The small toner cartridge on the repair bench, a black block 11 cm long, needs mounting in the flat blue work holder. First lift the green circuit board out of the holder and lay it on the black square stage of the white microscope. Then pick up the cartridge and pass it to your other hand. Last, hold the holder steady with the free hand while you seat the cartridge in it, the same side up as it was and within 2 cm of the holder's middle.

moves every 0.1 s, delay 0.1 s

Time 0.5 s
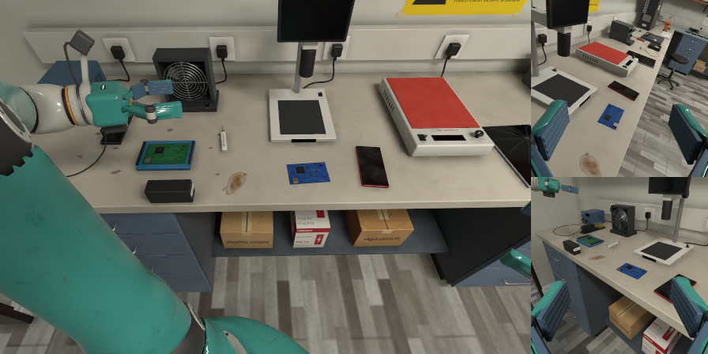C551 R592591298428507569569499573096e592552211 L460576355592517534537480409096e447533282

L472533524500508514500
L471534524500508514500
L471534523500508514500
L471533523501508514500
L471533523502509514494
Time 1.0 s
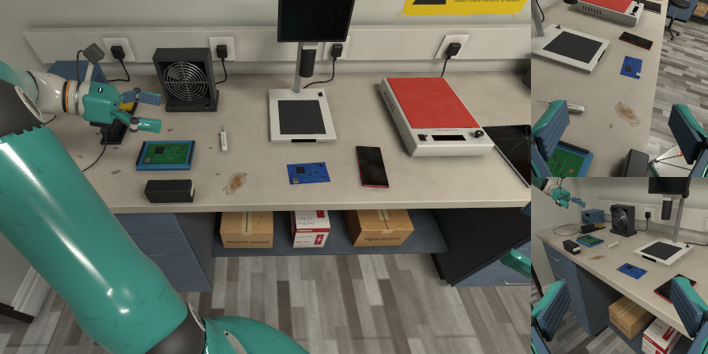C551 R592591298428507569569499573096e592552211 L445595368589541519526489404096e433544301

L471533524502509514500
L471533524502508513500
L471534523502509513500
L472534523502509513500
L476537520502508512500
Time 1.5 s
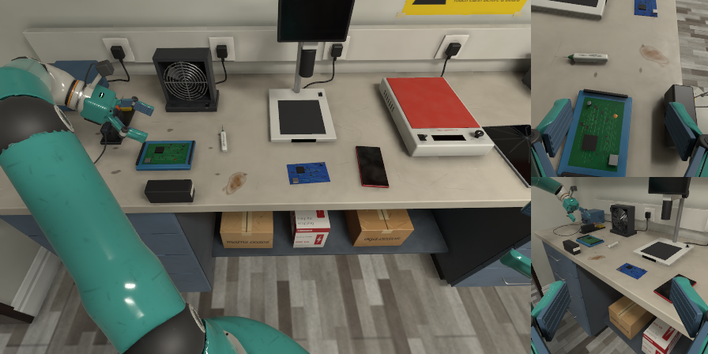C551 R592591298428507569569499572096e592552211 L428614381578562506510497401090e424563318

L481541515502506509500
L488538509502503506500
L495531504501501503500
L499518501
L499506500
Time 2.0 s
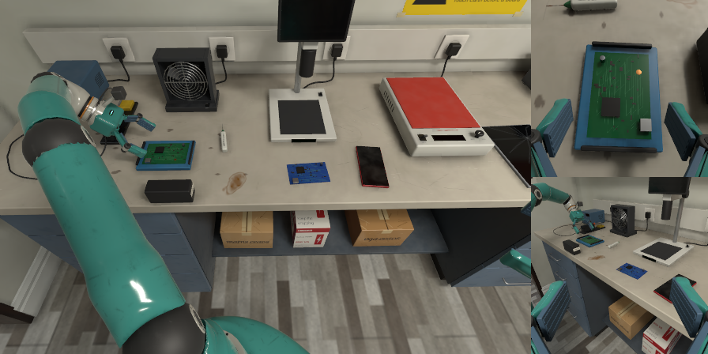C551 R592591298428507569569499573096e592552211 L421634387571571501502500400090e420580328

hold
hold
hold
L500499500
hold
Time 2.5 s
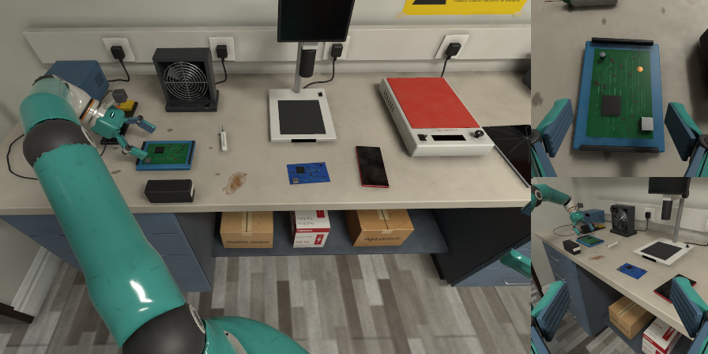C551 R592591298428507569569499573096e592552211 L421635387571571501502500400090e419580328

L500498500
hold
hold
L500500500
L503509499
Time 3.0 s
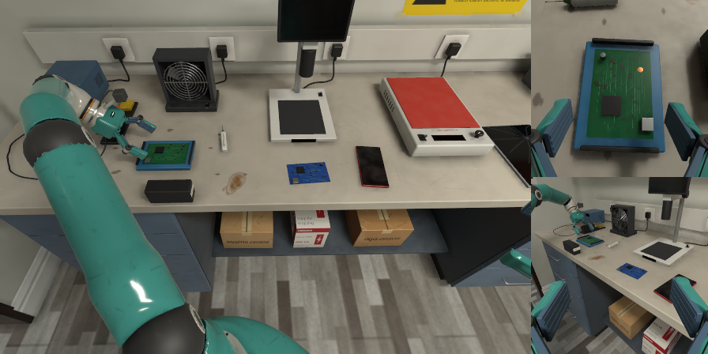C551 R592591298428507569569499573096e592552211 L421635387571571501502500400090e419580328

L506518498
L505519499500501500500
L502515499
L500508500
hold
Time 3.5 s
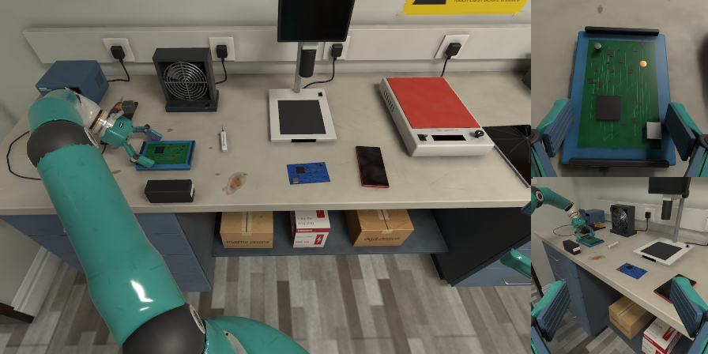C551 R592591298428507569569499573096e592552211 L423643387571571501501500400090e420581328

hold
hold
L499501500500500500490
L499501500500500500490
L499501500500500500490
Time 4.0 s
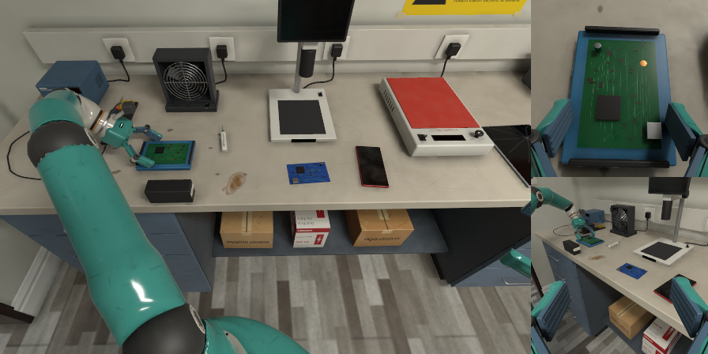C551 R592591298428507569569499573096e592552211 L423643387571571501501500400090e419582329

hold
L500502500500499500481
hold
hold
L501504501500500500500
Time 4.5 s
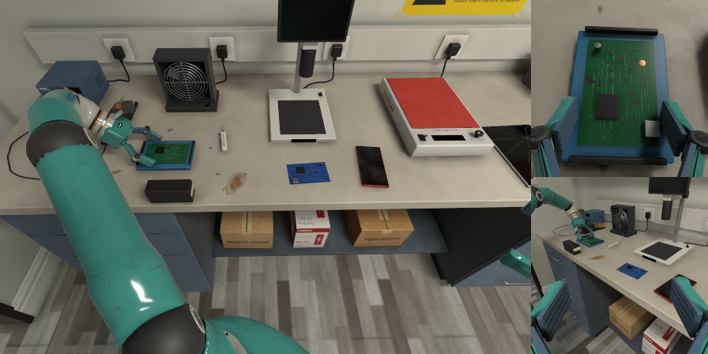C551 R592591298428507569569499573096e592552211 L423642387571571501502500400080e419581329

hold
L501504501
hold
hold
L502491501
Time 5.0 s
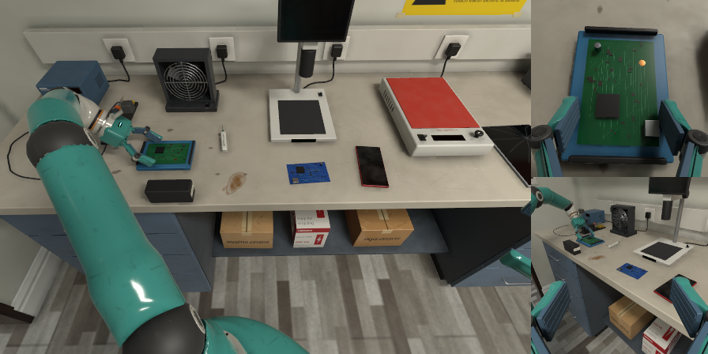C551 R592591298428507569569499573096e592552211 L423642387571571501501500400078e419581329

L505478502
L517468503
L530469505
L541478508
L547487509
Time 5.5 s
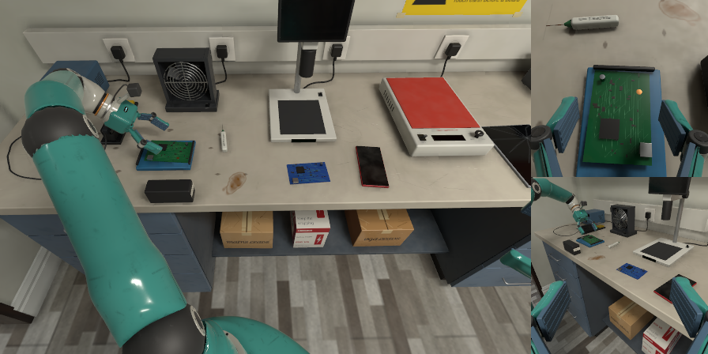C551 R592591298428507569569499573096e592552211 L432631389570571501502500400080e424573327

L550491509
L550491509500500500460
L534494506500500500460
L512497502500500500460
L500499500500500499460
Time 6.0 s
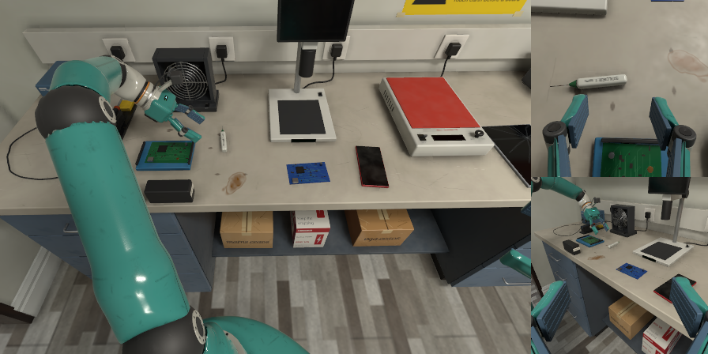C551 R592591298428507569569500573096e591552211 L455627393570571501501500400057e434565327

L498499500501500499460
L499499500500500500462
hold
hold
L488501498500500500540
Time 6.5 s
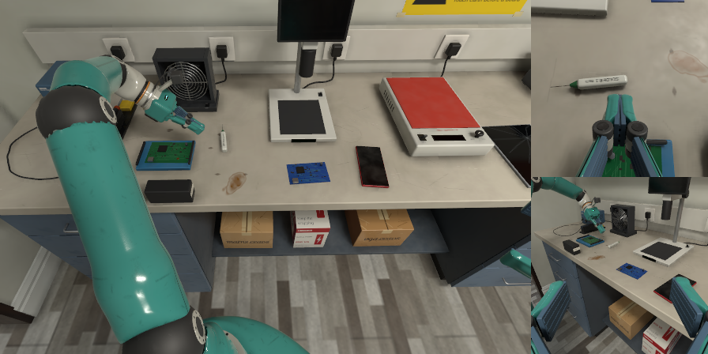C551 R592591298428507569569499573096e592552211 L455627393571571501501500400000e434565327

L475504496500500500540
L464507493500501500540
L457509492500501500540
L454510492500501500540
L456510493500501500540
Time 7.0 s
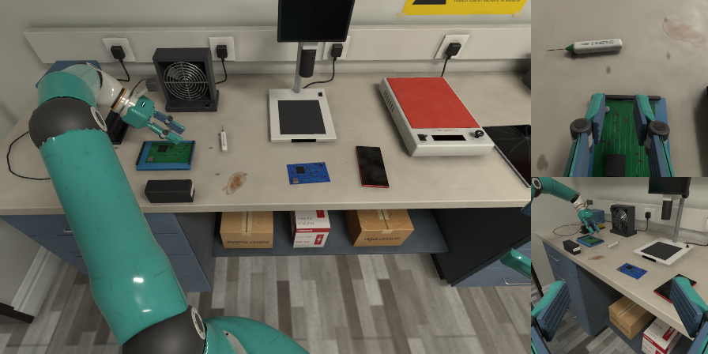C551 R592591298428507569569499573096e592552211 L438631390571571500500499400036e428570327

L464508494500500500540
L474505495501500500532
L486502497
hold
hold
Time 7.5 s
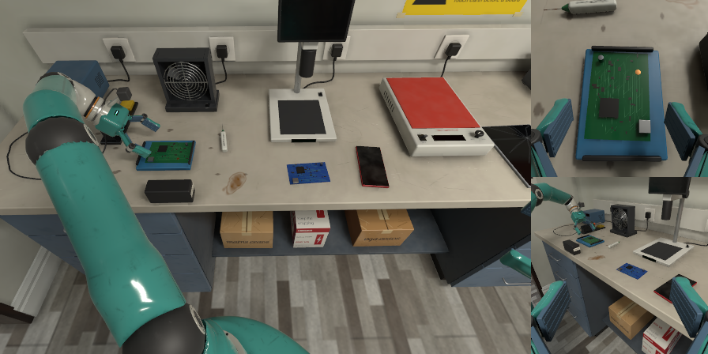C551 R592591298428507569569499573096e592552211 L424634388571571500500500400089e421579328

hold
L502509500
L504519500500501500500
L503521500
L501516500
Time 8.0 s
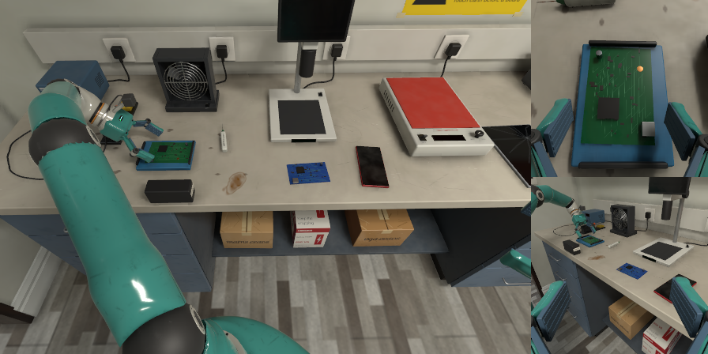C551 R592591298428507569569499573096e592552211 L425640388571571499499500400089e421581329

L500508499
hold
hold
L499499500500500500478
hold
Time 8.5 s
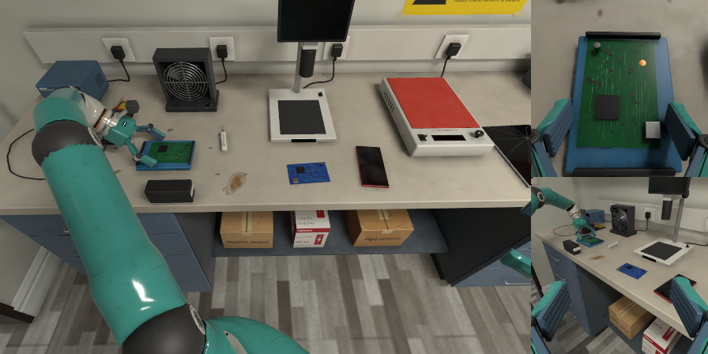C551 R592591298428507569569499573096e592552211 L425643388571571499499500400089e420582329

L500500500
hold
hold
hold
hold
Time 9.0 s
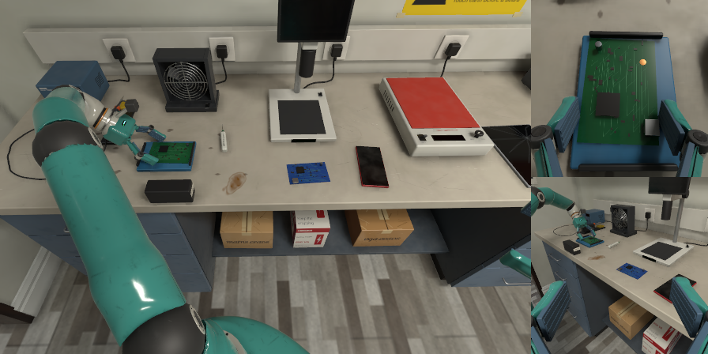C551 R592591298428507569569499573096e592552211 L425642388571571499499500400078e420582330

hold
L501490500
L504477501500500500500
L516468503
L529469505
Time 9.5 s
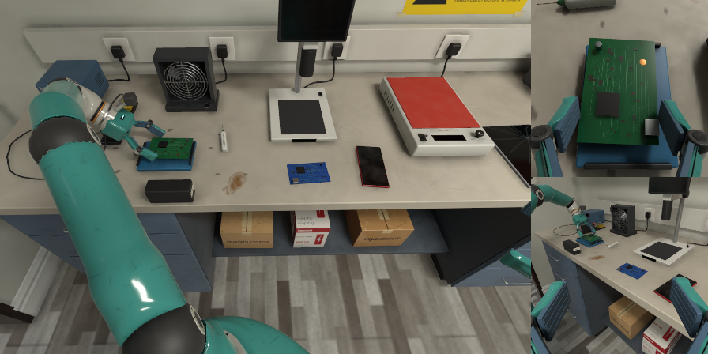C551 R592591298428507569569499573096e592552211 L426636388570571499499500400078e421580329

L540478507
L547486509
L550490509500499499460
L538493507500499500460
L516497503500500500460
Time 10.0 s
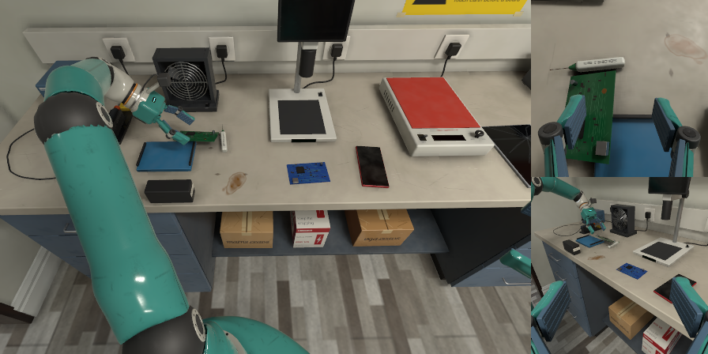C551 R592591298428507569569499573096e592552211 L450627393571571499499500400067e431568328

L502499500
L498499499500500499460
L499498499500500500460
L500499500500500500462
L500499500
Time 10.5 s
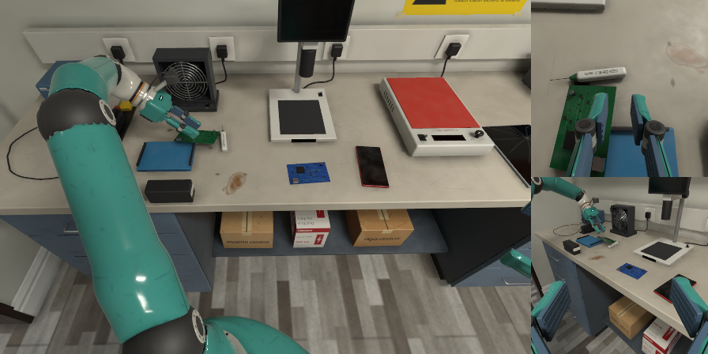C551 R592591298428507569569499573096e592552211 L452627393571571499499500400016e433567328

hold
L499499500500500500540
L501503505500501501540
L503508512500503503540
L505511516500504504540
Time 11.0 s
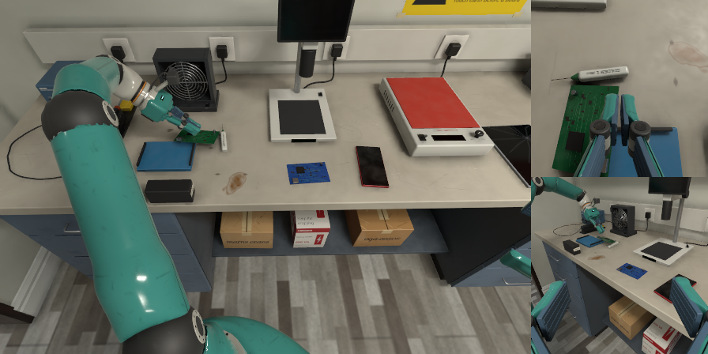C551 R592591298428507569569499573096e592552211 L452628395570572498498500400007e433568329

L505512517501505504540
L504511516501505504540
L504510516501504504540
L503506511500502502535
hold
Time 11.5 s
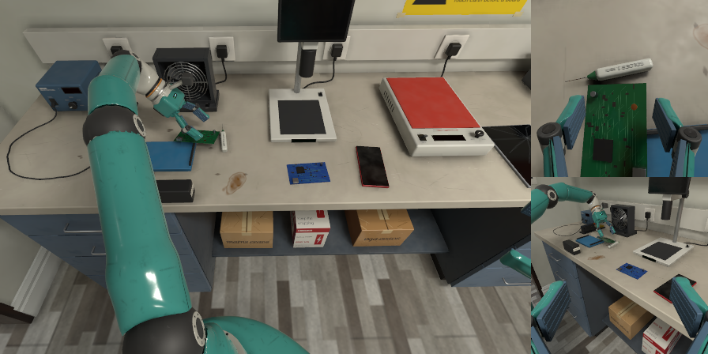C551 R592591298428507569569499572096e592552211 L455635404564577493490500401076e437581338

hold
hold
hold
hold
L503508500
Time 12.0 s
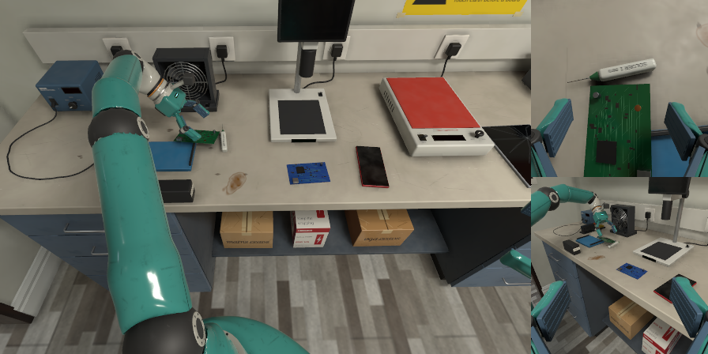C551 R592591298428507569569499573096e592552211 L455635404564577493490500401090e437583339

L505516500
L505518500499500500500
L502516500
L500514500
L499511500
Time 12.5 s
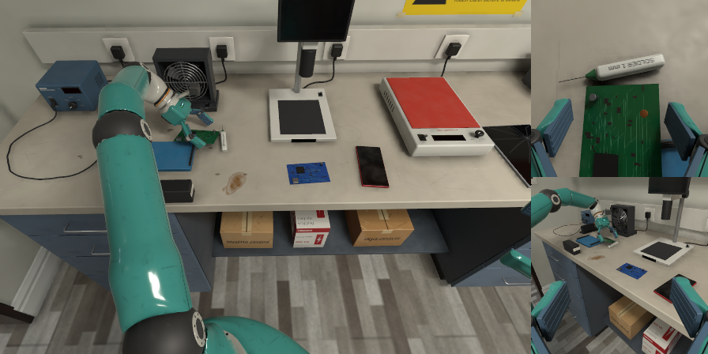C551 R592591298428507569569499573096e592552211 L457644404564576492490499401090e438586340

hold
L500501499
L500499499500499500482
hold
hold
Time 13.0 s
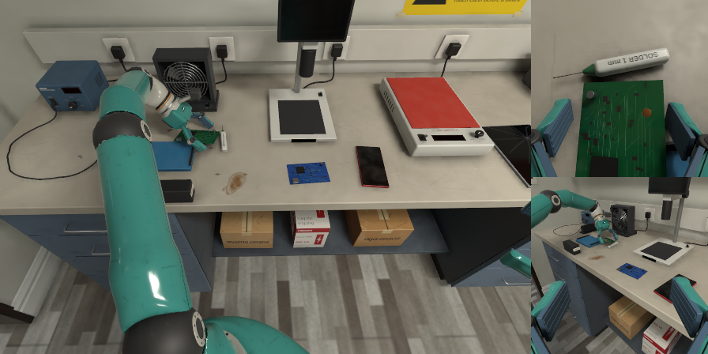C551 R592591298428507569569499573096e592552211 L457646404564576493490499400089e437586340

hold
hold
hold
hold
hold
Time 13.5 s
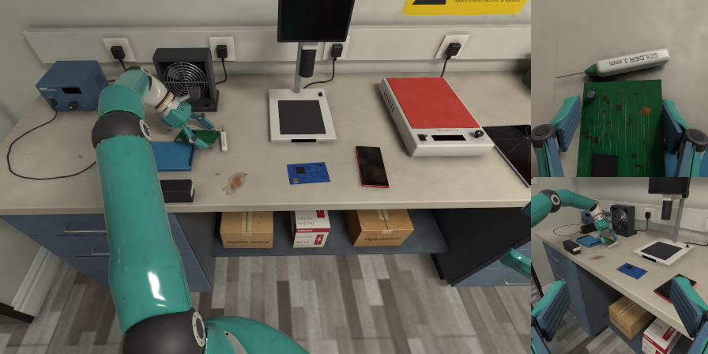C551 R592591298428507569569499573096e592552211 L457645404564576494491500400076e437586340

L501492499
L500482499
L499475498
L497477494501500500500
L497486495
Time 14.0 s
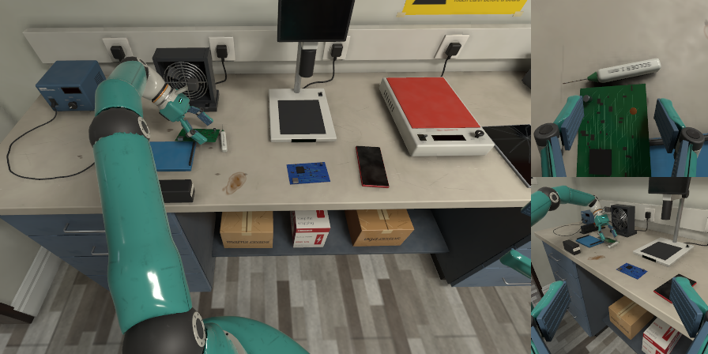C551 R592591298428507569569499573096e592552211 L457638404564577493491499400072e438583339

hold
hold
L500489499504498502500
L500480497508496504500
L500481495510496505500
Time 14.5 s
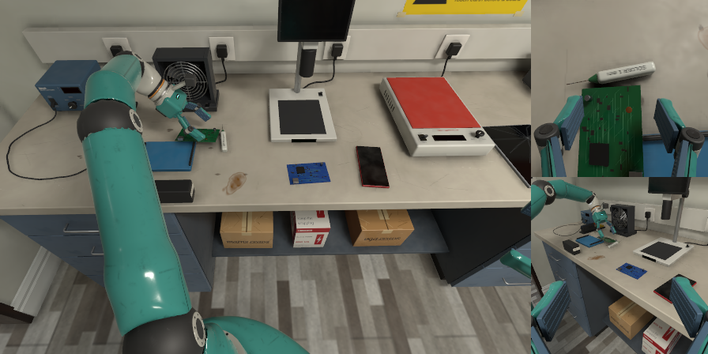C552 R592591298428507569569500573096e592552210 L456633402563578498493504400072e437577336

L499491495510496506460
L499496495511496508460
L500496494512496509460
L500495493513495510500
L499497494513494510461
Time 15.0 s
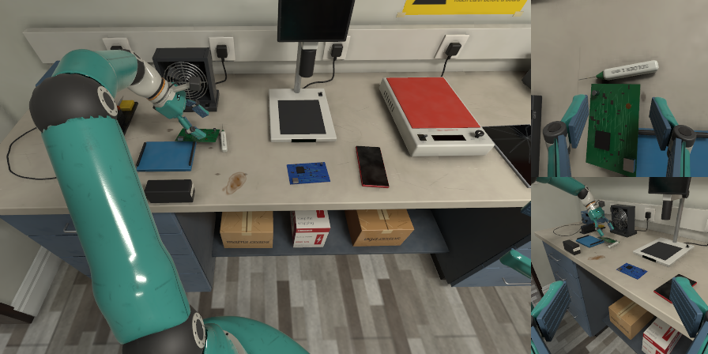C551 R592591298428507569569499573096e592552211 L456629400551584520499524403057e439558323

L499498494513494511500
L500498493514494511500
L500498493514493511500
L500499494513493511500
L499500494513493511500
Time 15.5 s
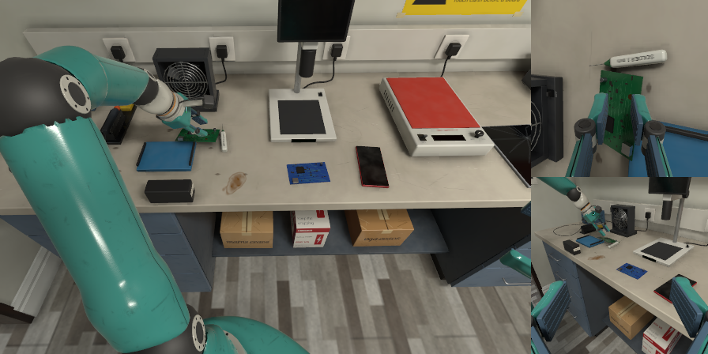C551 R592591298428507569569499573096e592552211 L456629396529583547503548413024e442545309

L499501494514494511500
L500501494515494510500
L499502493514495509500
L498502494514496508500
L499503495514498506500
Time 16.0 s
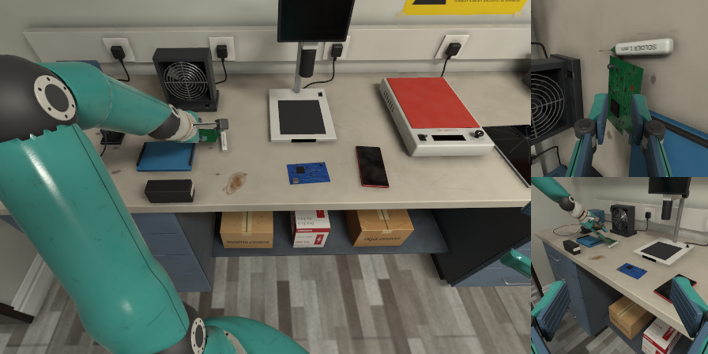C551 R592591298428507569569499573096e592552211 L456631393508571570500570428024e444540301

L500509496512499503500
L500513497509499502500
L500509499505499501500
hold
L499499499
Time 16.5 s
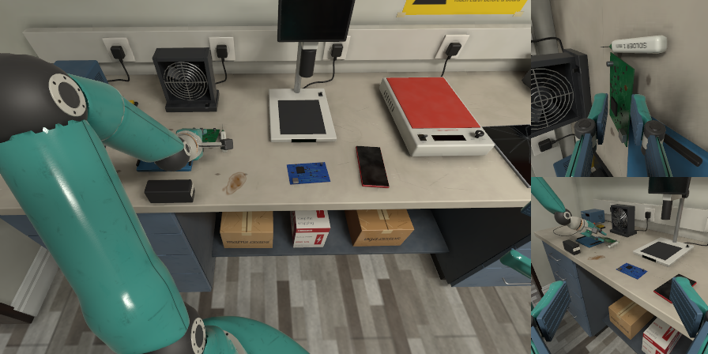C551 R592591298428507569569499573096e592552211 L456635391503559581498581441024e444542304

hold
hold
hold
L500504502
L500510504
L499513505
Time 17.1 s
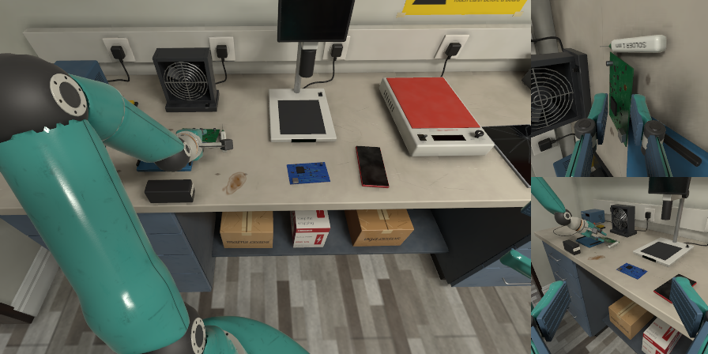C551 R592591298428507569569499573096e592552211 L456636392503559581498581441024e444542305

L499511505
L500506507
L501501510
L501499511
L500498510
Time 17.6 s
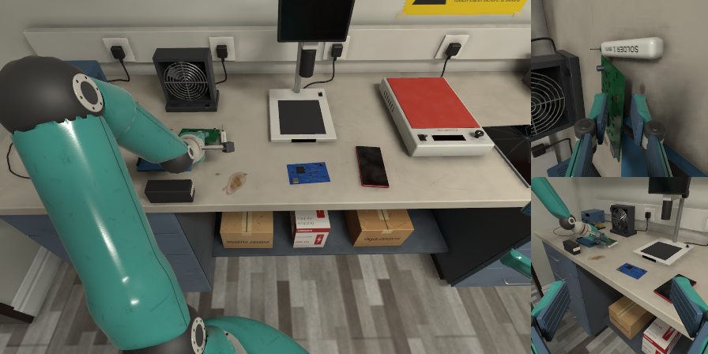C551 R592591298428507569569499573096e592552211 L456641396503559581498581441024e444546311

L500494508
L500489505
L500487503
L500490502
hold
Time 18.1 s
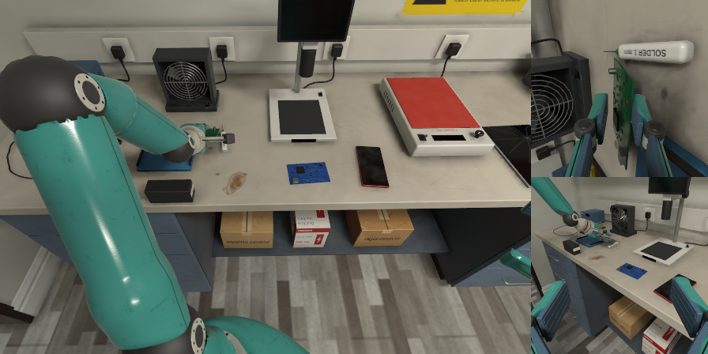C551 R592591298428507569569499573096e592552211 L457638400503559581498581441024e445546311

hold
hold
L500498500501500500476
hold
hold
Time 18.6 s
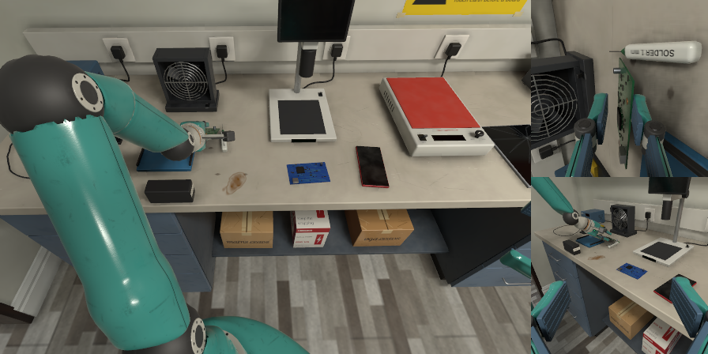C551 R592591298428507569569499573096e592552211 L457637400503559581498581442024e445545310

hold
hold
L499498499
hold
hold
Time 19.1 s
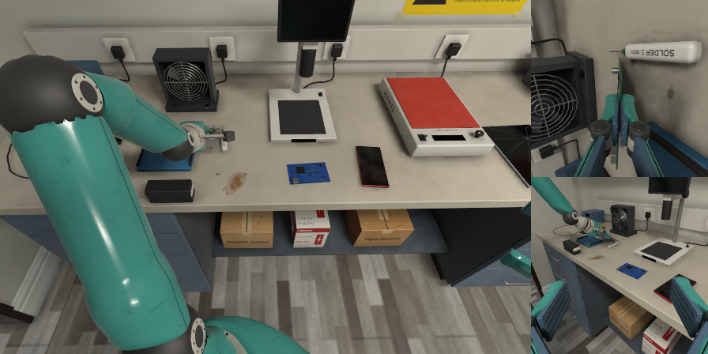C551 R592591298428507569569499573096e592552211 L457636400503559581498581442001e445545310

hold
L500499500
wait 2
L501486500500499501500
L504473501500498502500
L516471503501499501500
L529478506502500499500
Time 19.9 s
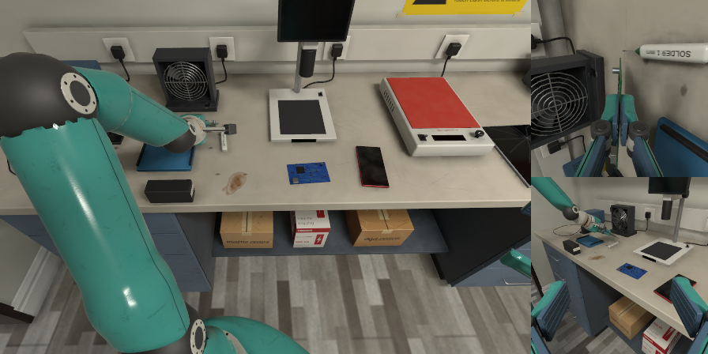C551 R592591298428507569569499573096e592552211 L458629401501558581497581442001e445543307

L539485510501501498500
L545490511
L548493511501501499500
L550496512501500499500
L551497513
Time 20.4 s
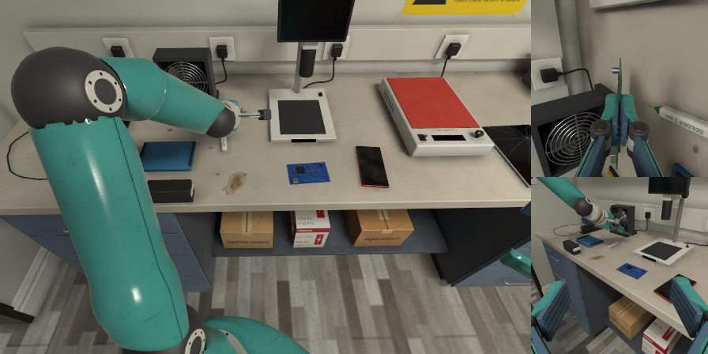C551 R592591298428507569569499572096e592552211 L482624406503557582499582443001e452543310

L553498513500499499500
L554498512500499500500
L554498510500499500500
L553499509
L553499509501499500500
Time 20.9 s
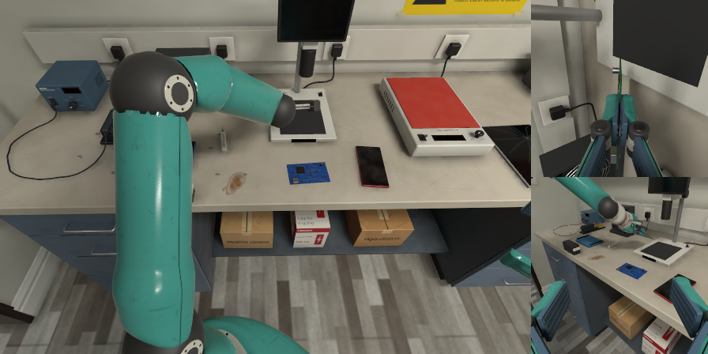C551 R592591298428507569569499572096e592552211 L511624413501558582500582442001e468549320

L550499507
L546500505
L535504505499500500500
L524508504498499500500
L512506503499499500500
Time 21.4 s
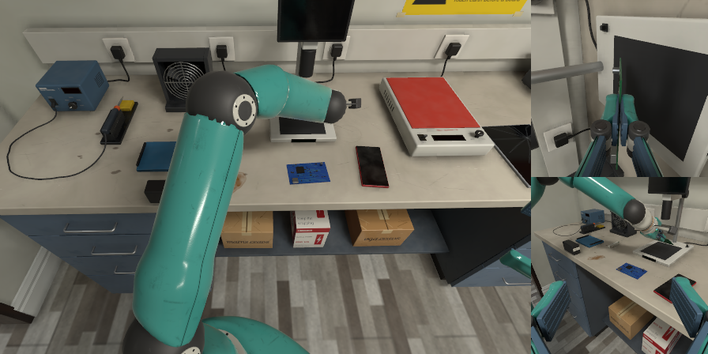C551 R592591298428507569569499572096e592552211 L535626416499559581501581441001e486558326

hold
hold
hold
hold
hold
L499502501
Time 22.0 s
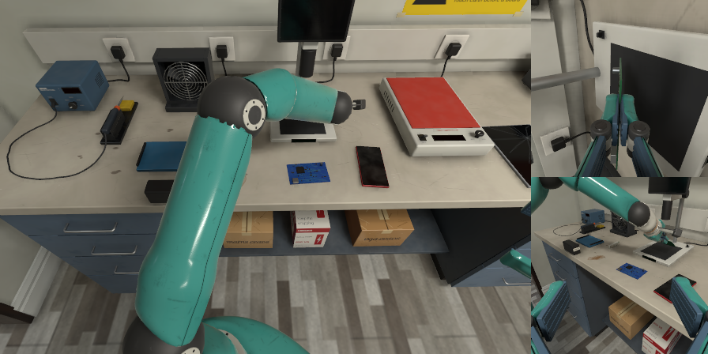C551 R592591298428507569569499573096e592552211 L537627417499559581501581441001e489561327

L499507502
L499509503
L500509503
L499507503
L499506502500500500514
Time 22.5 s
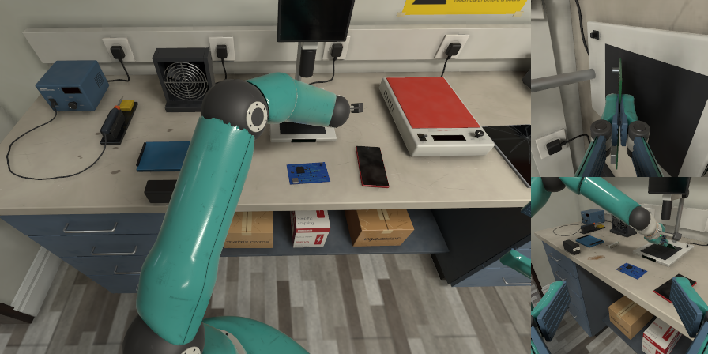C551 R592591298428507569569499573096e592552211 L537631418499559581501581441001e490563328

L499503501
hold
hold
L500499499
L500503498497500500500
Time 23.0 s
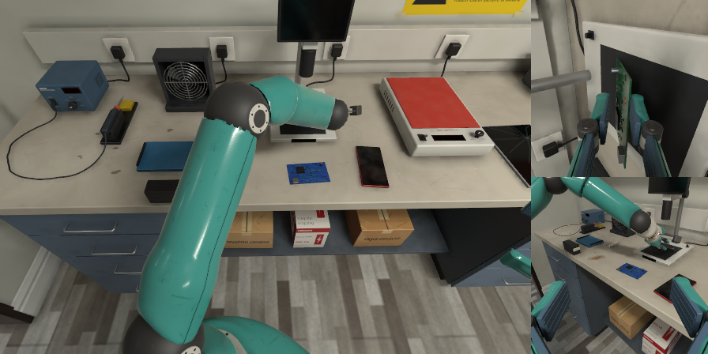C551 R592591298428507569569499573096e592552211 L537633419499559581501581441020e490565329

L500508496493500500500
L499509495491500500500
L499508495491500500500
L500504494
L500501493498500500500
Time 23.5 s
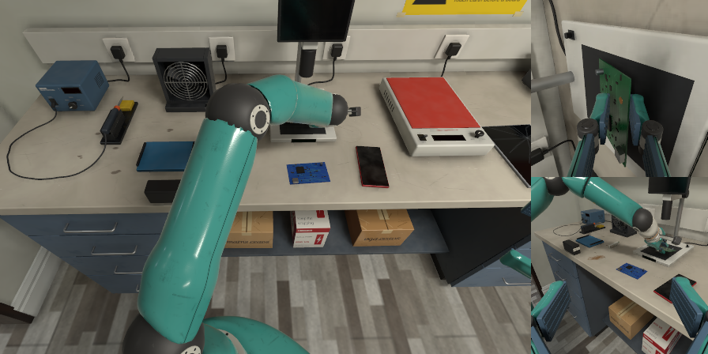C551 R592591298428507569569499573096e592552211 L537637417499568573501573432020e491566330

L500499491
L500498490
L500497489
L499496489
L499492489
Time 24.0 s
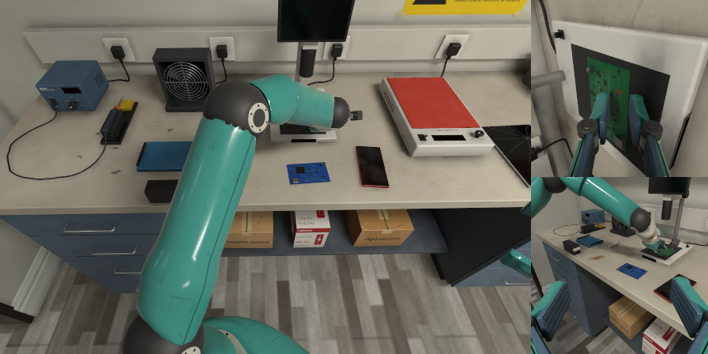C551 R592591298428507569569499573096e592552211 L537638413499569572501572431020e490563328

L500488489
L500491493
hold
L499499500
hold
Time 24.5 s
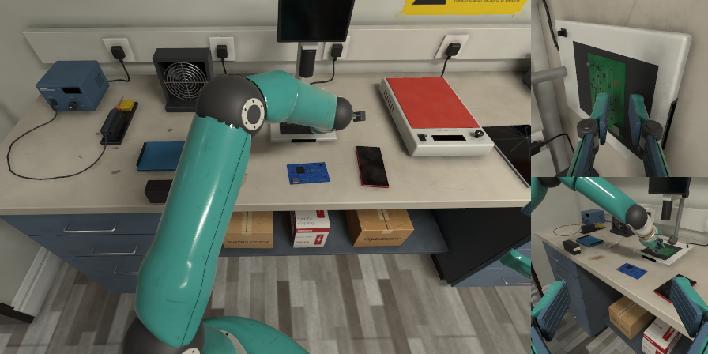C551 R592591298428507569569499573096e592552211 L537635408499570572501572431020e489560326

hold
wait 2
L499498499
L499497499
hold
hold
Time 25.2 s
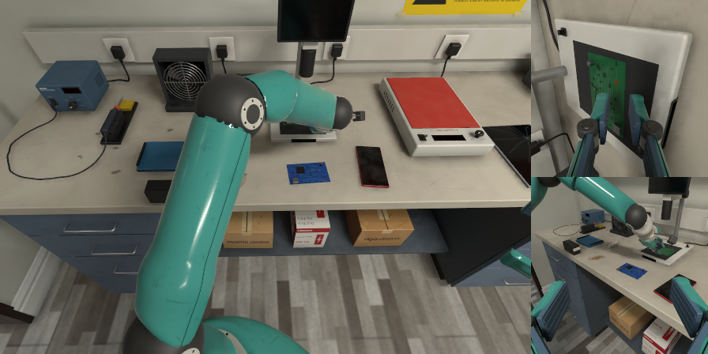C551 R592591298428507569569499573096e592552211 L537634408499570572501572430020e489560326

L500499500
L499494495501502498500
L497485487502504495500
L490479482501506493500
L480481481500507492500
L470487482498506490500
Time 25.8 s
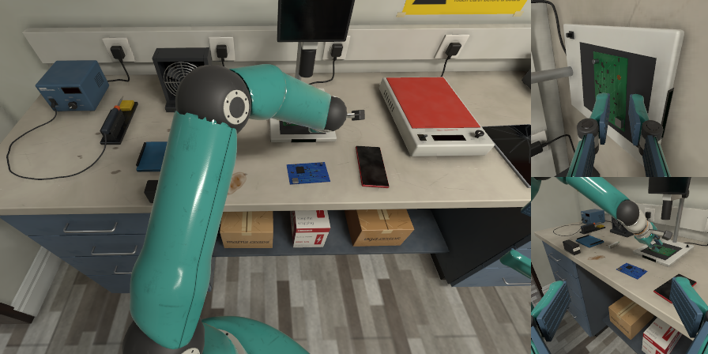C551 R592591298428507569569499573096e592552211 L535629404507568573502573432020e483554322

L462491482496506489500
L457493481495506489500
L455495480495506489500
L461496481495505490500
L473497485495504493500
